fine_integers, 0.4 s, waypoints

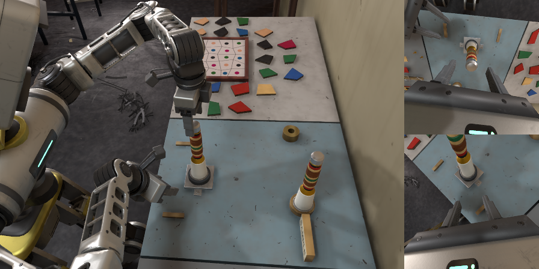R 345 52 116, 31 48 -82, 84 -54 0, 50. L 415 161 247, 0 0 -100, 12 99 0, 70. Base. Camera 535 -427 848, -12 66 -74, 99 11 -5
34545,5243,11581,-24157,-13148,-7656,4990,41451,16121,24697,-1897,-31342,11,6985,0,0,0

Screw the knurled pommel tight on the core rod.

34517,5238,11602,-24156,-13148,-7657,4990,39810,19398,29963,-1876,-31355,17,6985,21,4,-1
